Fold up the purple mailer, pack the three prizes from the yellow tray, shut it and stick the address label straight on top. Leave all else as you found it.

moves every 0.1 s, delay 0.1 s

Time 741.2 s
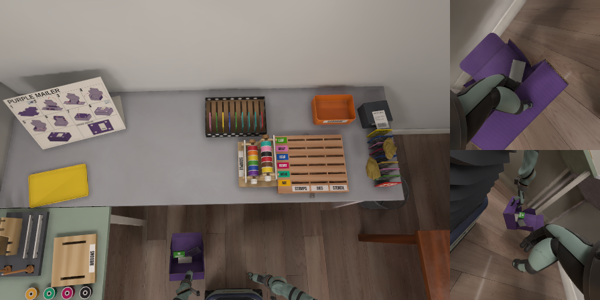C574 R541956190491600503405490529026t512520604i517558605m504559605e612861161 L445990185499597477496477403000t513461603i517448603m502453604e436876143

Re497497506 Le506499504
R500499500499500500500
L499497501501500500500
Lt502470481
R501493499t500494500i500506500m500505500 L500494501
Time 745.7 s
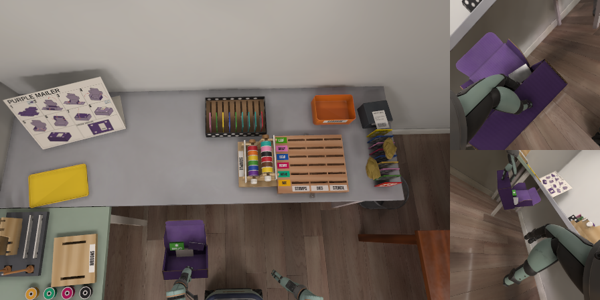C574 R565872198489599510423485562080t512493604i517586605m503586605e642811135 L457882202509598481492482402000t512461603i517448603m503452604e397834135

R500481500e498480500 L500480499e503480498
R500482499e498481500 L500481499e504480497
R500480499e498479500 L500479500e504480498
R500479499e498479500 L499479499e504479498
R500479499e498479500 L500478499e503479498
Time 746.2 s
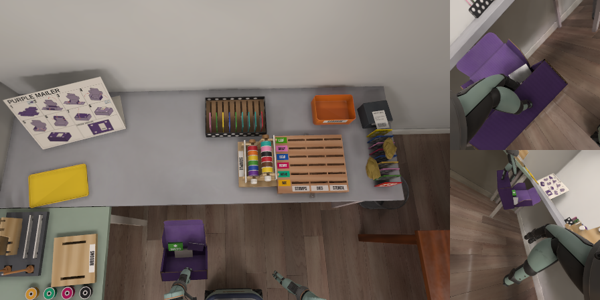C574 R565861199489599510423485562080t512493604i517586605m503586605e641799135 L457871202509598481492481402000t512461603i517448603m503452604e399822133

R500479499e498479500 L500479499e503479498
R500479499e498479500 L500479500e503479498
R500478499e499478500 L500478499e503479499
R500479499e499479501 L500478499e503480499
R499480499e498480501 L499480499e503481498
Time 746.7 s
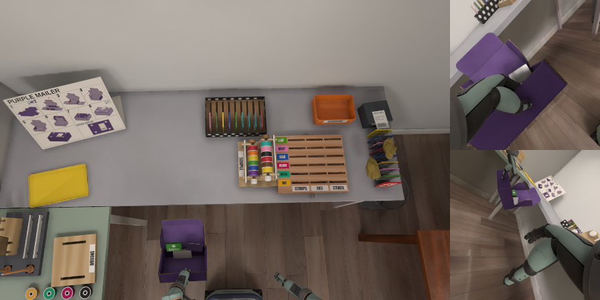C574 R565850198489599510423485562080t512493604i517586605m503586605e641787135 L457860201509598481492481402000t512461603i517448603m503452604e400811132

R499480499e498480500 L499480499e503480499
R500481499e498480500 L500480499e503480499
R500481499e498480500 L500480499e503480499
R500478499e499479500 L500478499e502479499
R500479499e499479500 L500479499e503480499
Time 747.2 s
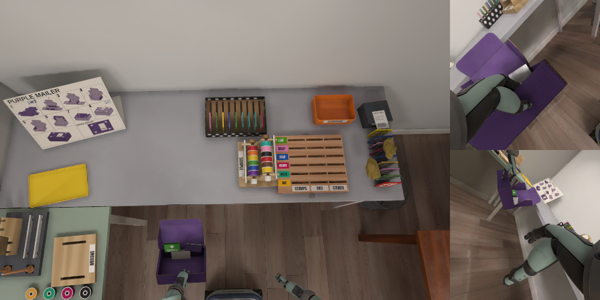C574 R565839198489599510423485562080t512493604i517586605m503586605e640776134 L457850201509598481492481402000t512461603i517448603m503452604e401799131

R500481499e498479501 L500480499e503480499
R500479499e499478501 L500478499e502479500
R500479499e499478501 L500478499500500500500e502480500
R500480499e499479501 L499480499e503481499
R500483499e498481501 L499482499e503481498
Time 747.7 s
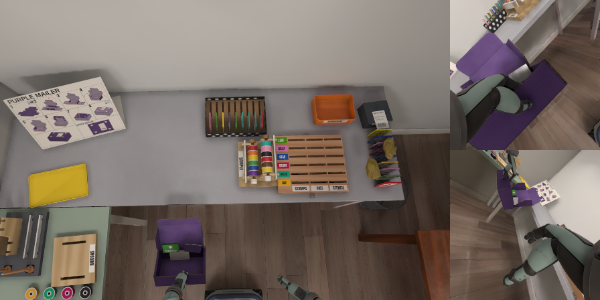C574 R565829198489599510423485562080t512493604i517586605m503586605e640764135 L457839201510597480492481402000t512461603i517448603m503452604e402788131

R500486499e497483501 L500486499e504482498
R500491499e498488502 L500491499e503488499
Re499494502 L500495499e501496500
R499498499499500500500 Le500501500
hold
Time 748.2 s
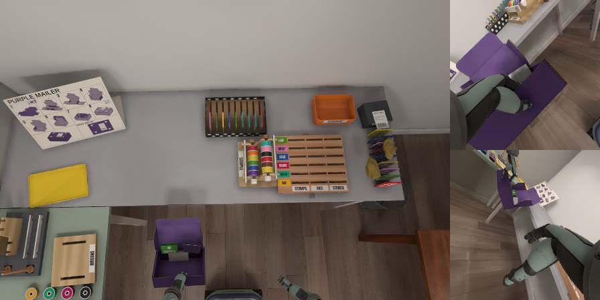C574 R565824198489599509423485562080t512493604i517586605m503586605e639758135 L457834201509597480492481402000t512461603i517448603m503452604e403783130

R500497499
hold
hold
R501492498 L499490499
R501486498500501500500 L500482499
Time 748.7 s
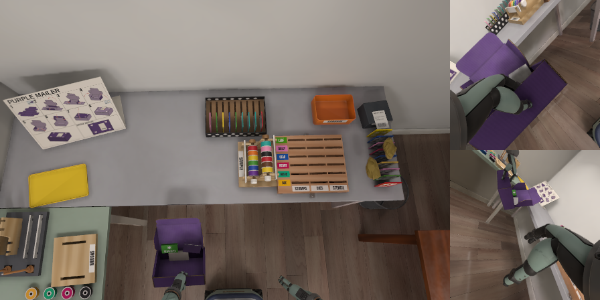C574 R565823198489599509423486562080t512493604i517586605m503586605e639757135 L457833201510597480492481402000t512461603i517448603m503452604e403782130

R501483498500502500500 L506472500
R501483497500502499500 L514464500
R501483497 L520462501
R501483498500501500500 L524463501500501499500
R502483498500502501500 L529469501
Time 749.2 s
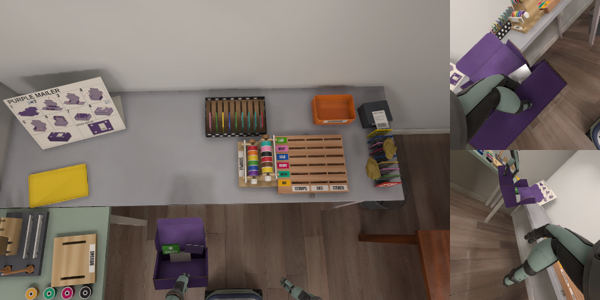C574 R566816197490599509424487564080t512493604i517586605m503586605e641752134 L464818202510598480492481402000t512461603i517448603m503452604e403779139

R502483497 L534475501
R501483497500501500500 L538481501
R501483498501502500500 L540486501501501499500
R501483498 L540488500
R501483497500501500500 L540488500
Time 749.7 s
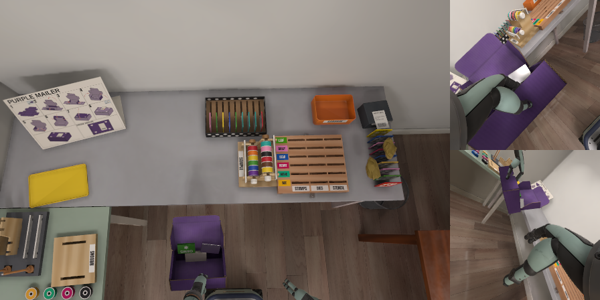C574 R567807197490599510427486566080t512493604i517586605m503586605e643747133 L484808203511597480490481402000t512461603i517448603m503452604e417781153

R500483497500502500500 L540488501
R501483497 L539488500501500499500
R501483497500501500500 L531491500t500470481i500507498m501517490
R500483498500501500500 L521495500
R499488498 L510497499
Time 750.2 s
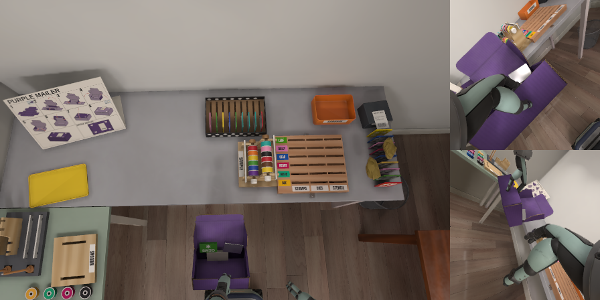C574 R568798196490599510428486568080t512493604i517586605m503586605e645740132 L504803204511597479490481402000t512461603i517448603m504452604e432781163

L502498498
hold
hold
hold
hold
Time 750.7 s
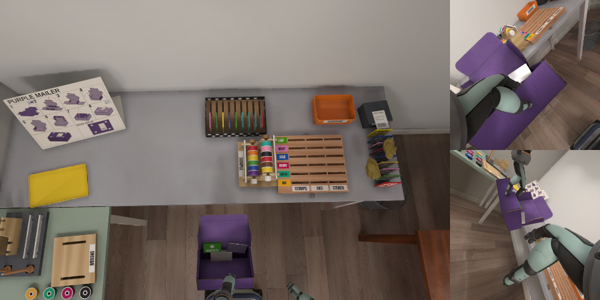C574 R567797196490599510428486568080t512493604i517586605m503586605e645739132 L506803203511597480490481402000t512461603i517448604m504452604e433781163

hold
L498497499
hold
R498498498
hold
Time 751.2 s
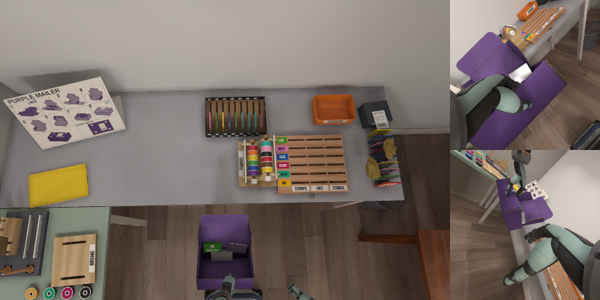C574 R567797196490599510428486568080t512493604i517586605m503586605e645739132 L506803203512597480490481402000t512461603i517448604m504452604e433781163

hold
B501500500
B505502500
B512506500
B520509500
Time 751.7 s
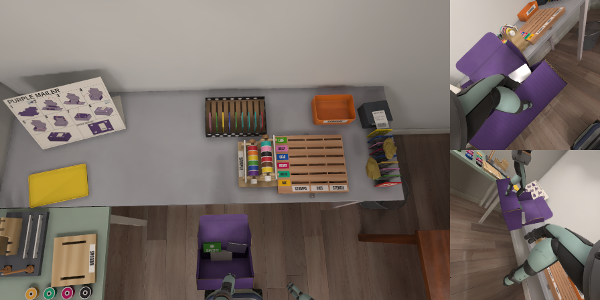C574 R567797196490599510429485568080t512493604i517586605m503586605e644739135 L506803204511597480490481402000t512461603i517448604m504452604e431781165

B527512500
B534516500
B540518500
B545520500
R500499500 B550523501
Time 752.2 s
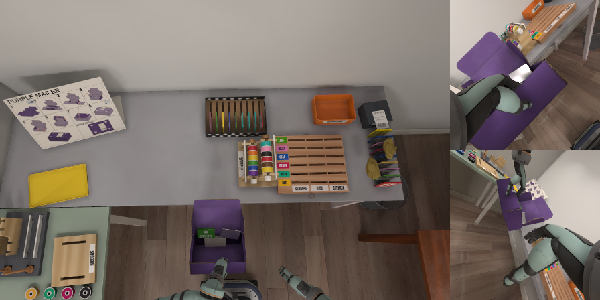C574 R558797215490599510428486568080t512493604i517586605m503586605e634739155 L496803223512597480490481402000t512461603i517448604m504452604e422781185

B554525501
B557526500
B560527500
B563528500
B563529500
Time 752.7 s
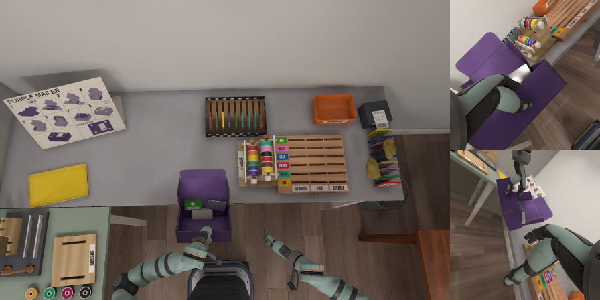C574 R543797246490599510428486568080t512493604i517586605m503586605e619739187 L481803254512597480490481402000t512461603i517448604m504452604e407781217

B563529500
B562528501
B561527501
B559527500
B555525500
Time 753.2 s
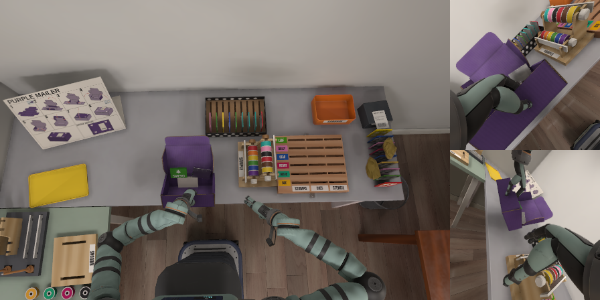C574 R526797281490599510428486568080t512493604i517586605m503586605e603739220 L465803288512597480490481402000t512461603i517448604m504452604e390781251

B551523500
B546521500
B540519500
B535516500
B529513500
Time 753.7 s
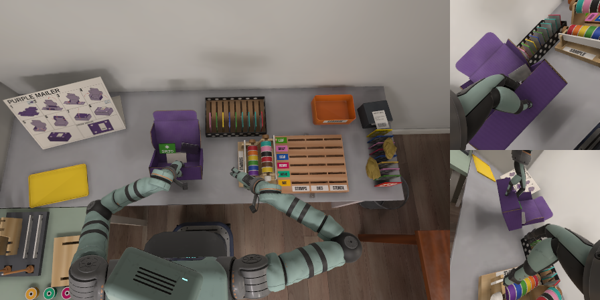C574 R513797308490599510428486568080t512493604i517586605m503586605e591739244 L451803316512597480490481402000t512461603i517448604m504452604e378781275

B522510500
B514506500
B507503500
hold
hold
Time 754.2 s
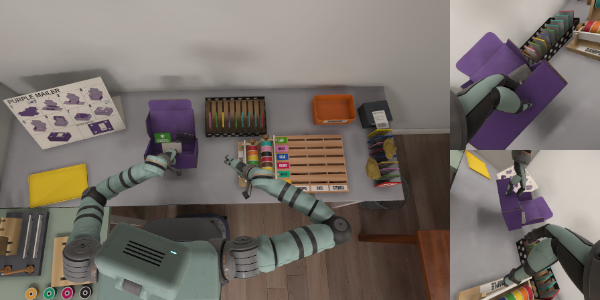C574 R509797315490599510428486568080t512493604i517586605m503586605e588739251 L448803323512597480490481402000t512461603i517448604m504452604e375781282

hold
hold
hold
hold
hold
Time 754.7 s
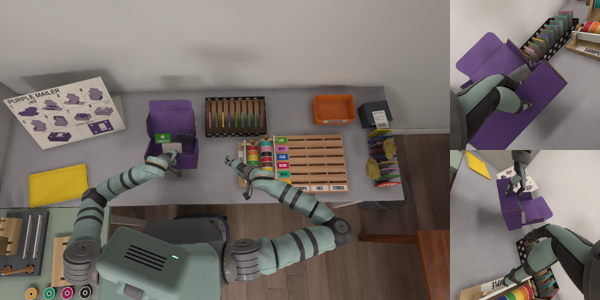C574 R510797315490599510428486568080t512493604i517586605m503586605e587739252 L448803323512597480490481402000t512461603i517448604m504452604e375781282

hold
R498498498 L499499498502500500500
R491497498499501500500 L500508497505500500500
R484496499498502500500 L500518496508500499500
R481495499498503499500 L499522496510500499500
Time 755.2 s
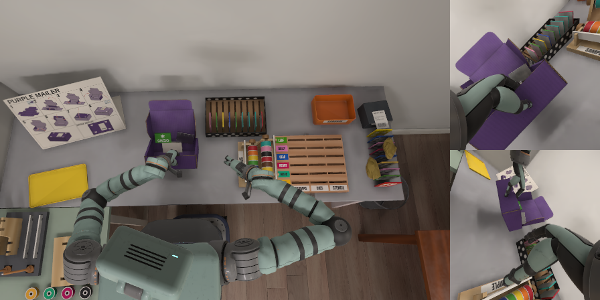C574 R507796315490599509429487569080t512493604i517586605m503586605e586742254 L448806322512598484490485402000t512461603i517448604m504452604e374783278

R480494498498503499500 L499522495511501500500
R480494498498503500500 L500522494511501500500
R481495498498503500500 L500521492512500499500
R481495498498503500500 L500521490512500499500
R481495498498503499500 L500520488512500500500
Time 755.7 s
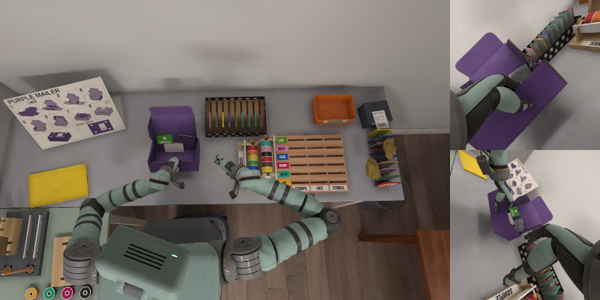C574 R497794314491599505433490574080t512493604i517586605m503586605e581750262 L449819320513599504489505401000t512461603i517448604m504452604e370789269

R481495498498502499500 L499520488513500500500
R481495498498502500500 L499520488513500500500
R481495498497503500500 L499519488512500501500e497505488
R481495499497503500500 L499516489510500500500
R481495499498503500500 L499515490508500500500
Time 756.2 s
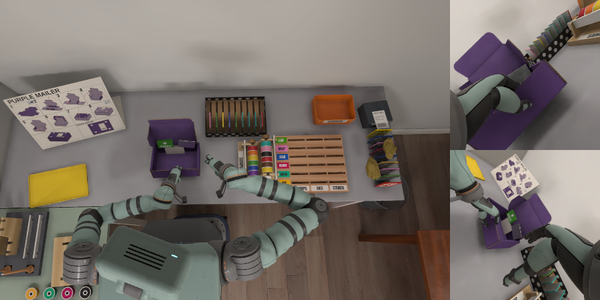C574 R487792314492600501437494578080t512493604i517586605m503586605e574755272 L449831315512596525489526404000t512461603i517448604m504452604e368793261

R482496498498503500500 L500515491506500500500
R489497498 L500514492504500500500
L500512494503500500500
L500510495
L499508496
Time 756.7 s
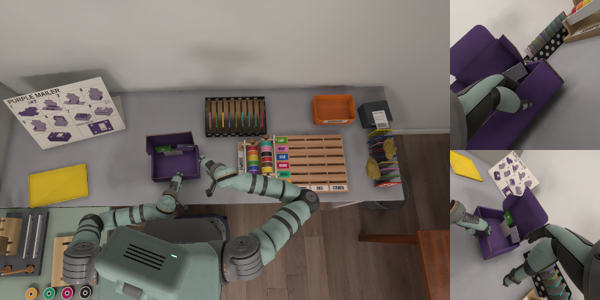C574 R481791313492600499440496580080t512493604i517586605m503586605e570757277 L449839311512594533489534407000t512460603i517448604m504452604e369795257

L499504498
hold
hold
R490505501502504500500t500504500i500497500m500497500
R481511504503508500500t500510500i500491500m500491500
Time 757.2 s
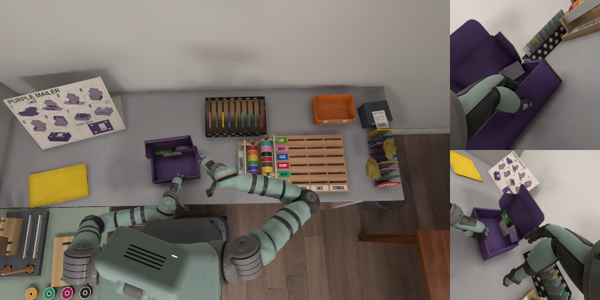C574 R481792314492600499440496580080t512493604i517586605m503586605e568759277 L449841311512594533489534407000t512460603i517448604m504452604e369795256

R477513505503509501500t500513500i500488500m500488500
R477513505503509501500t500512500i500488500m500488500
R478512504504509501500t500512500i500488500m500488500
R478512504504510501500t500514500i500488500m500488500
R478513504504510501500t500513500i500488500m500488500
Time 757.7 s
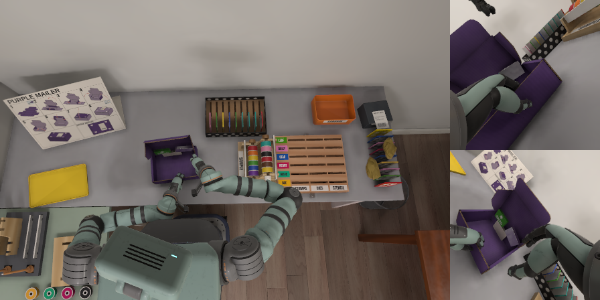C574 R469800317491599506455490589047t512510604i517569605m504570605e554773281 L449841311512594533489534407000t512460603i517448604m504453604e369795256

R479513505504509501500t500507500
R481513508503509502500i500497500m500499500
R483513512502509502500t500499500i500498500m500498500
R486512516501509502500m500499500
R489512518501510502500t501504499i500496499m500497499
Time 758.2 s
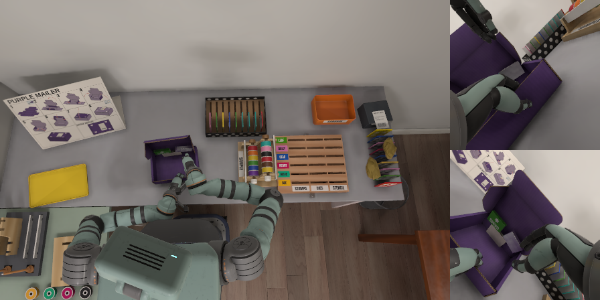C574 R458808323490599513472485595029t512518605i517559605m504561605e540782281 L449841311512594533489534407000t512460603i517448604m504453604e369795256

R490512519501510501500t500502500i500498500m500498500
R491512520500508501500t500502500m500499500
R492510521500506501500t500505499i500497499m500499500e487498508
R494509522500504501500t500500501i501500500m500501500e490495510
R496509522499502501500t500504500i500497500m500499500e492494510
